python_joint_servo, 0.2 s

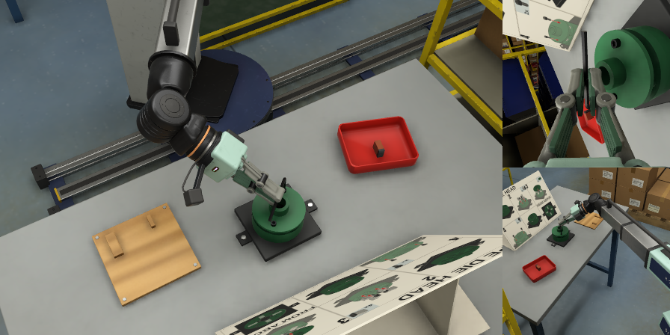R joints 80 86 171 171 59 -73 4, 377 -817 107, 85 -12 -51, -51 4 -86, 4. Torso joints 650. Base. Camera 461 -1328 944, -13 55 -83, 97 24 1
arm.servo_j([1.402, 1.501, 0.171, 0.171, 1.026, -1.266, 0.073])
arm.gripper.move(0.004)
torso.move(0.650)
base.move(0.000, 0.000, 0.000)

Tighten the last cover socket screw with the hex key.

arm.servo_j([1.401, 1.494, 0.170, 0.169, 1.023, -1.236, 0.071])
arm.gripper.move(0.000)
